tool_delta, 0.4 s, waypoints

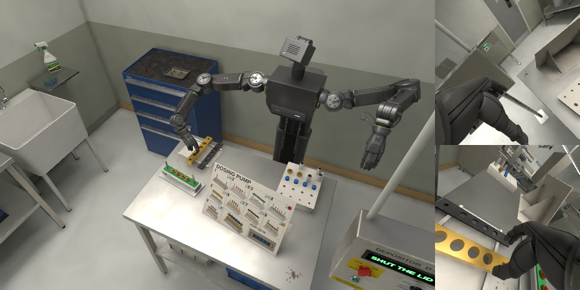R -209 1204 1132, -1 100 0, 71 0 -71, 52, tips 13 7 105, 20 71 106, 6 71 105, -8 33 55, -18 33 50. L 556 894 754, 0 100 0, 50 0 87, 81, tips 13 10 103, 18 -89 104, 3 -90 105, -11 -90 102, -24 -88 86. Base. Camera 2197, -4 72 69, 100 5 0

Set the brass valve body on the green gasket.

R556487523500501477501t500500500i500500500m500500500r500500500l500500500 L500500500 B500500500
